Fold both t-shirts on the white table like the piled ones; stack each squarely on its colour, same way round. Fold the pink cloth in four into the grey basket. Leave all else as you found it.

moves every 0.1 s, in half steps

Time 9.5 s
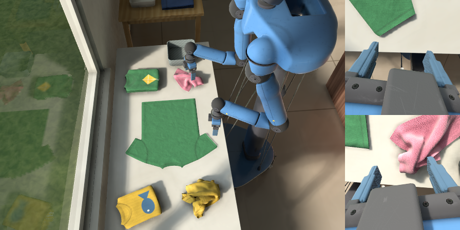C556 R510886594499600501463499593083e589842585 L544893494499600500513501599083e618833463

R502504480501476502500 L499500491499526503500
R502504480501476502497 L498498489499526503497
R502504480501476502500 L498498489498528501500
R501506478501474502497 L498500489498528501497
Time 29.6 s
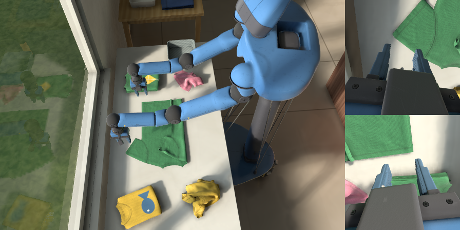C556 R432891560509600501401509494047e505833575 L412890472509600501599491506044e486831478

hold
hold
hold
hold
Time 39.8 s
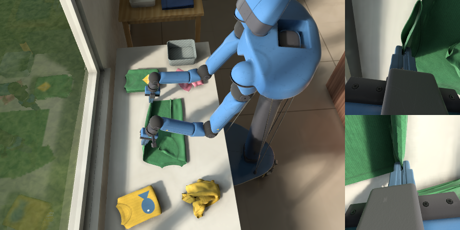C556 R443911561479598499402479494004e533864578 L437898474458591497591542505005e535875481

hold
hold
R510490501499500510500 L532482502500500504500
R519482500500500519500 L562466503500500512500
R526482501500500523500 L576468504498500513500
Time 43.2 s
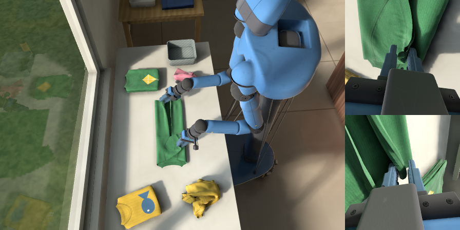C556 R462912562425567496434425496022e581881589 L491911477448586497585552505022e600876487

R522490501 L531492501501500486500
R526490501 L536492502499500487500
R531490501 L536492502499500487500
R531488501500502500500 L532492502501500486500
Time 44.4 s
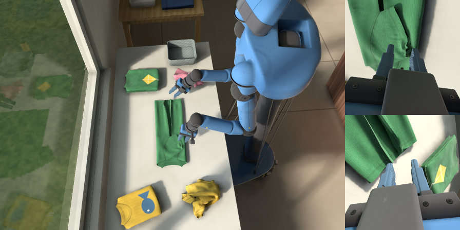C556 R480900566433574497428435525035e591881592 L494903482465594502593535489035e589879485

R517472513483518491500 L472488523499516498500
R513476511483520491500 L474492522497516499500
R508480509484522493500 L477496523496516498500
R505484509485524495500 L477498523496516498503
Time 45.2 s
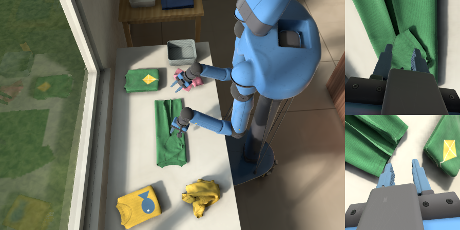C556 R483891570439579501438452562035e587881591 L483902493468595506587532463041e574881483

R504486507486526496500 L479498527495518499500
R501486506485526495507 L480498528495518499500
R501486506485524495500 L480498528497518499500
R502486508486524496500 L480500528497518499500
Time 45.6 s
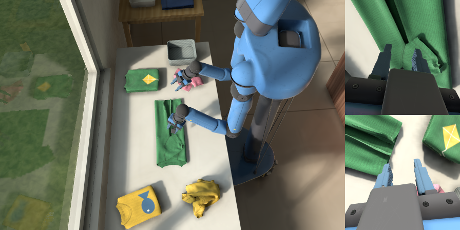C556 R484888572442581503450462578042e584881590 L478902499470595507582529451041e568881484

R502486508486524496500 L481500530496518498500
R501488506486524496500 L480500533496518498504
R501490506486524496500 L480500533497518499500
R501490506485524495504 L480498533496518500505
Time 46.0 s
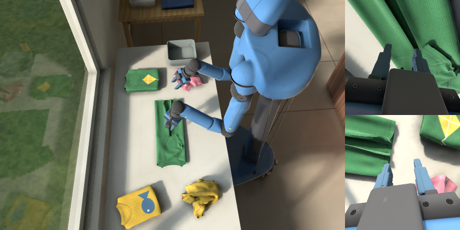C556 R484886573445583505465472589042e581881589 L474902506473596508574526439041e561881485

R501490506485524495500 L481498534496518500500
R501490506486524496505 L482500536496518498506
R500492504486526496500 L480500537496518498500
R500494504486526496506 L480498537497518499500
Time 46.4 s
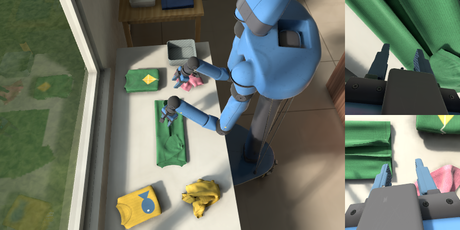C556 R484884574449586506483483597048e577881588 L470902514475596508565523428048e554880488

R500496504486524496500 L482498536497518499500
R500496504485524495500 L481498539497518499500
R500496504485524495500 L482500541495518499500
R500498504486522496500 L484500540495516499503
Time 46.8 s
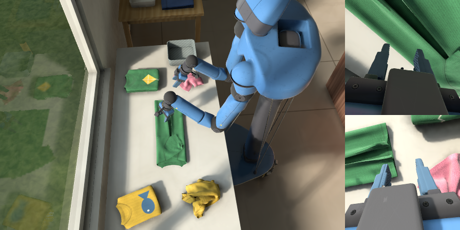C556 R484883575452588505498493600048e573881587 L466902521477597508556521420048e548879491

R501500502492514498500 L491500524497510499500
R500498500
L500498500
hold
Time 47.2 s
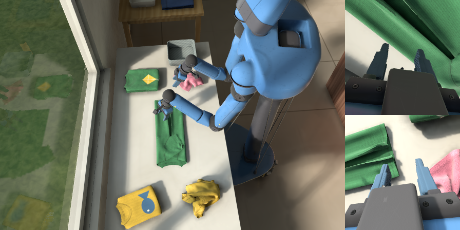C556 R484883576454588505504497600048e572880587 L465902525477597508553519417051e546878493

hold
hold
R503510498498498497500 L492500514497506499500
R505518492493496492500 L486500527495512499497
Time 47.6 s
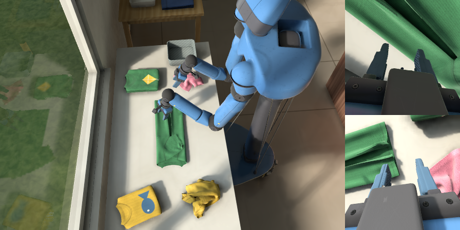C556 R485885575455589504503498600048e573880587 L463902527478597508550518416051e545877494

R506524490489494490500 L482500536491514496500
R507528489487492487500 L480500544489516497500
R509532488486492485500 L479500547487520498500
R508532486485490486500 L480502549486522496500
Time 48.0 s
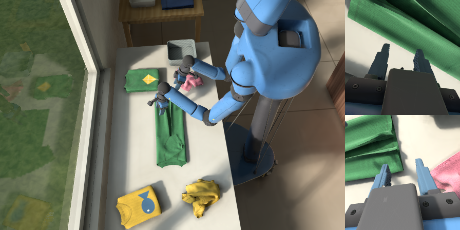C556 R486891572465593492498507600048e572880588 L459902536481598502539509408048e537874500

R508534486484490484500 L483502550485522495500
R506536487485490483497 L486504550485522495500
R504534486488492484500 L489504548488520495500
R503534485491494484500 L492506546490518492500
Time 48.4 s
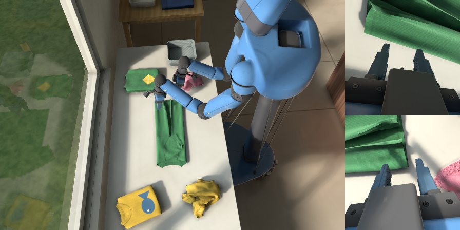C556 R487899569477595481493518598048e571880588 L456903547485599494524498403048e530869508

R504532486494496485500 L495508542492516491500
R502530487496498486500 L498512540494514490500
R500528488499498487500 L502516538495512487500
R501526490499498487500 L504516535495510487500
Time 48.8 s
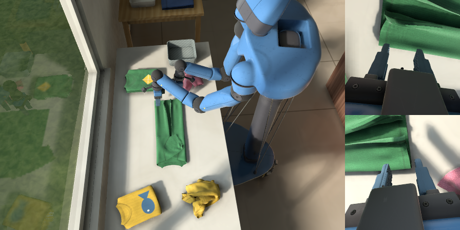C556 R487906567488597478493521598045e568880588 L455907556494599490513491401048e524863515

R501524490500500488500 L507516531496508489500
R501522490498500489500 L506518526497508490500
R502518492499498491500 L506516522498508492500
R501514495500498493500 L507512517497506495500
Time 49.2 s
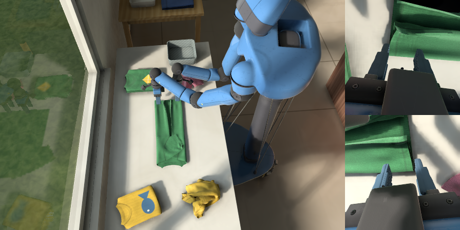C556 R488910565495597478494522597045e565879588 L457910561500599487507487401048e520858520

L505506509498504497500
L502502503
R500500500
hold
R500502500
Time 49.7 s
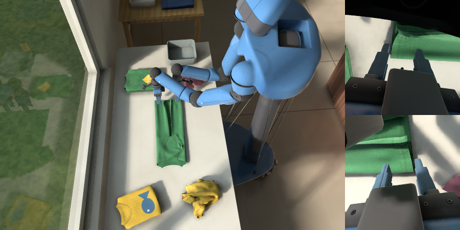C556 R487911565497597478494522597045e565879587 L457911562501599486505486401048e520857521

R501510497 L500512500
R500522496499500498500 L500524500
R500526496 L500528500
R500524496 L502524499501498502500
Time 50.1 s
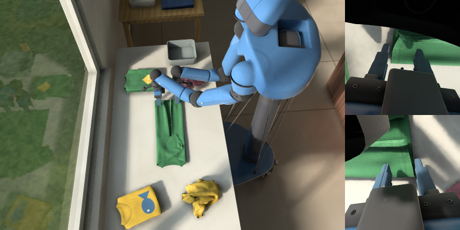C556 R487916564498597478494522597045e565879587 L457916562501599486505486401048e520857521

R501514497 L502514499
R502504499
L500500500
hold
hold
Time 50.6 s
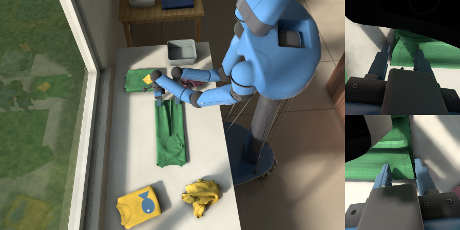C556 R488917564498597478494522597045e566879587 L457917562501599487506487401048e520858521

R500500500 L500502500
R500502500
L500502500
R500502500 L500502500
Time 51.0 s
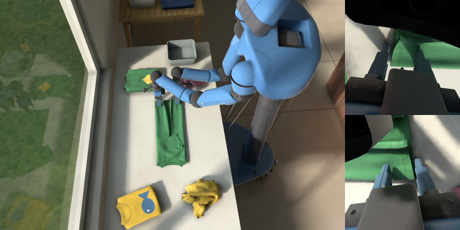C556 R488917564498597478494522597045e566879587 L457918562501599487506487401048e520857521

hold
R499502498
L501502497
R499502498
L500502500
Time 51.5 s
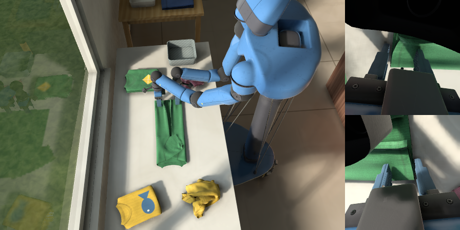C556 R487918564498597478494522597045e566879587 L457918562501599487506487401048e520858521

R501504497500500500493 L500502500500500500493
R500504496 L501502497
R500504493498500501490 L500502496500500500487
R499502491 L500502493
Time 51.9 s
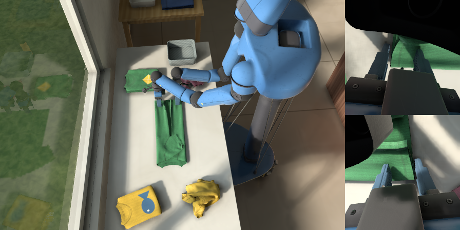C556 R487918563498598479494521598046e566879587 L457918562500599487506487401041e521858521

R501502490 L500502493499500498490
R500500493499500498490 L500502493500500500492
R500500493499500498490 L500502493498500501490
R500500493498500501497 L500502493
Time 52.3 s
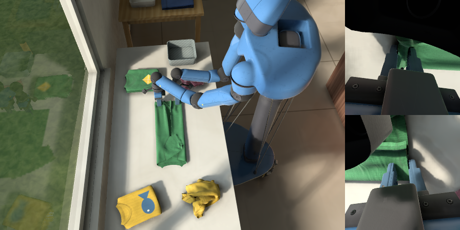C556 R488918562498597478494522597026e565879587 L457919560501599486506486401021e521859520

R500502493498500501490 L500502496500500500496
R500502493500500500490 L500504496
R500502493500500500490 L500504493500500500493
R499500494500500500490
